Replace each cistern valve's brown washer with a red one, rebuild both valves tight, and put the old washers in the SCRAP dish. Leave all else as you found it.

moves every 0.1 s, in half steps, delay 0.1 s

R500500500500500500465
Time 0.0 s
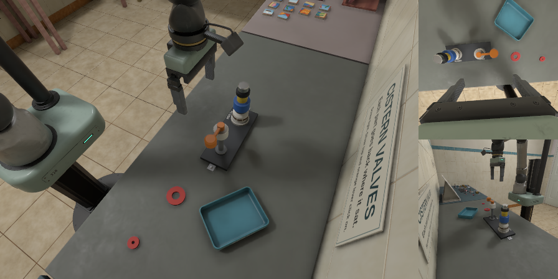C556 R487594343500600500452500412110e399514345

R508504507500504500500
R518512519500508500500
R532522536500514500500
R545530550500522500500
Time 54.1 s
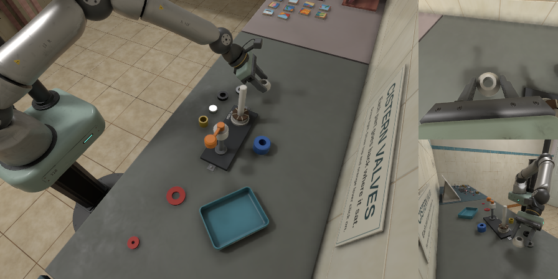C556 R543653407570571489484500401054e424569399

R500542500
R500520500
R500506500500500500519
hold
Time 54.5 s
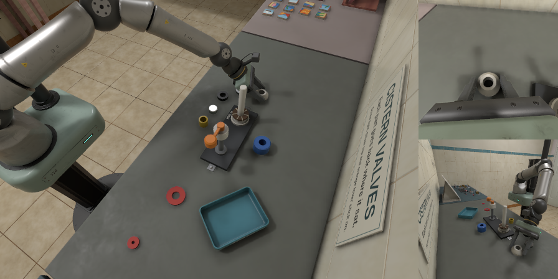C556 R543660407570571489485500401059e425573399

hold
hold
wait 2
R500478500
R498452498500500500497
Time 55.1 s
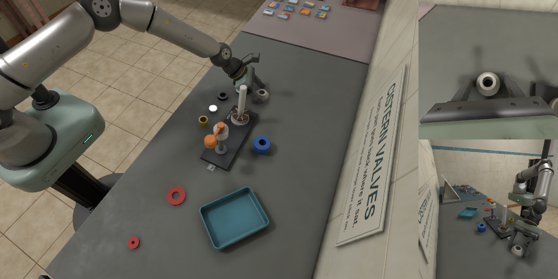C556 R543659407570571489484500401073e425571399

R495424495
R491408494
R485398489500500500497
R481396486
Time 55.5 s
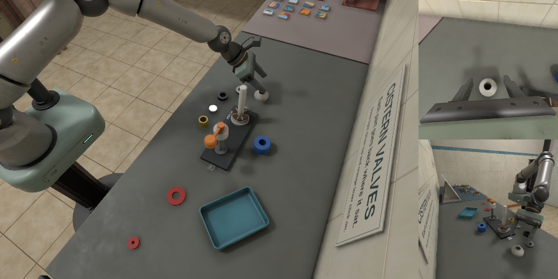C556 R541640406570571489485501401067e420557396

R476398481
R468404476
R451420463
R436444450
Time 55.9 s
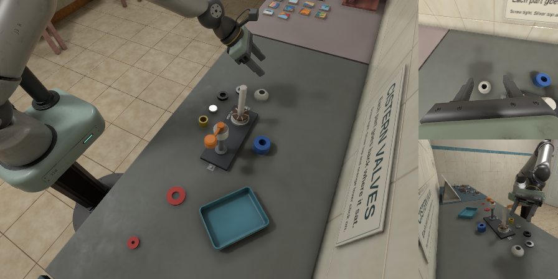C556 R533619400570571490485501401067e411540390

R424472440
R419500437
R424534440
R436560448
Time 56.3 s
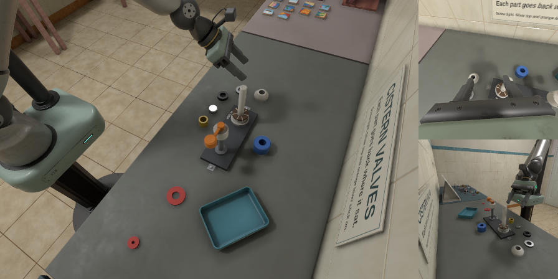C556 R516619386570571490485501401067e399528387

R453582463
R468596474
R485602479
R504596481
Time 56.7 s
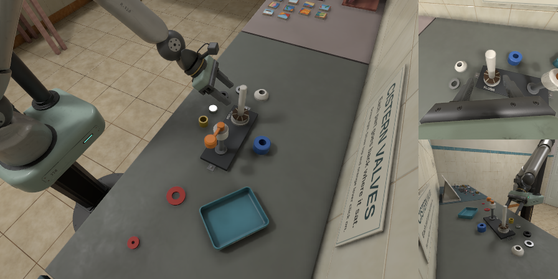C556 R508638380570571489485501401067e401535394

R532574485
R555546489
R551526491
R536516495
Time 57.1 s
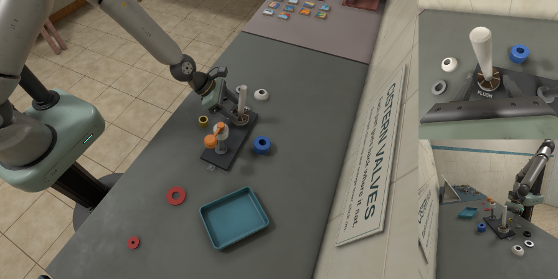C556 R518650377570571489484500401067e413545394

R518508498
R506502499
hold
R500498500500500500497
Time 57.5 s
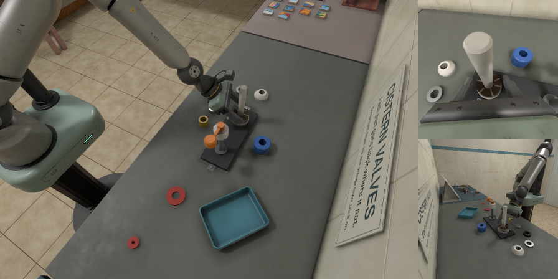C556 R520651377570571489484500401067e415547393

R500500500500500500496
hold
R500500500500500500497
hold
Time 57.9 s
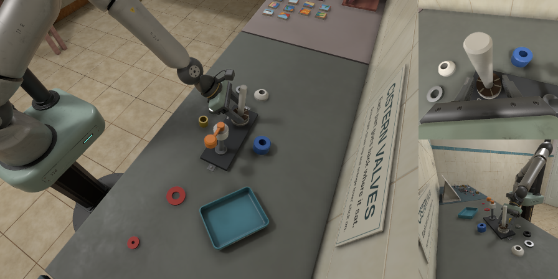C556 R520651377570571489484500401060e415547393

R500500500500500500497
hold
R500500500500500500497
hold
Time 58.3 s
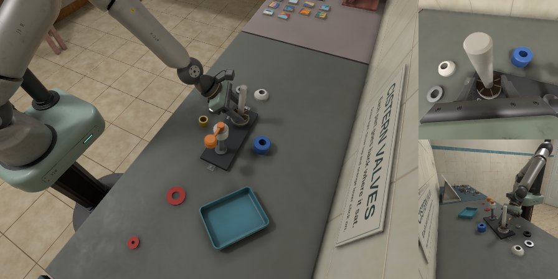C556 R520651377570571489484500401054e415547393

R500500500500500500497
hold
hold
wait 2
R500480500
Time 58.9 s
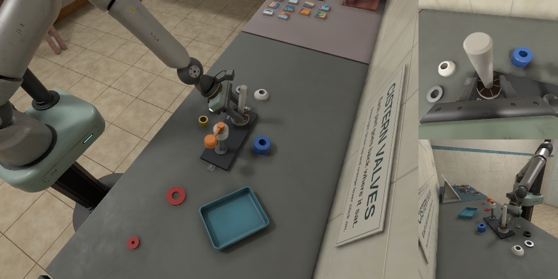C556 R520651377570571489484500401051e415547393

R500458500
R500438500
R500430500
R500424500
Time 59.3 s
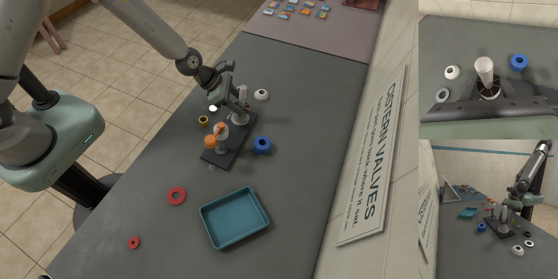C556 R520641377570571489485500401051e412541390

R500424500
R500426500
R500428500
R502438500
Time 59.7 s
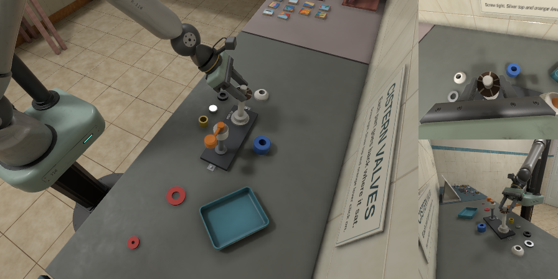C556 R520623377570571489484500401051e405529382

R502454500e485478477
R500474500e493488485
Re497496495
hold
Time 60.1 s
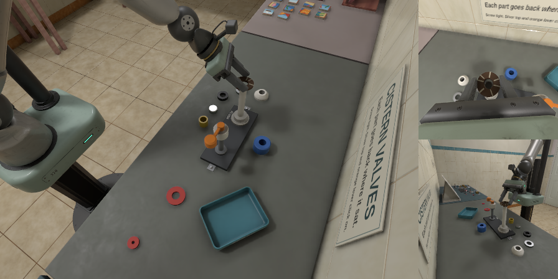C556 R520616377570571489484500401051e403526379

hold
hold
R500500480
R498500453500502500500
R497500427500506500500
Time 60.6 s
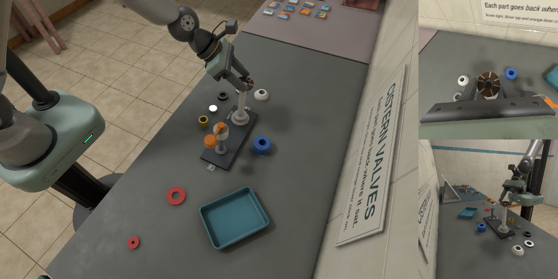C556 R520616374570571489484500401051e403525376

R494500411500506500500
R493500399500506500500
R494500393500508500500
R494500395500508500500
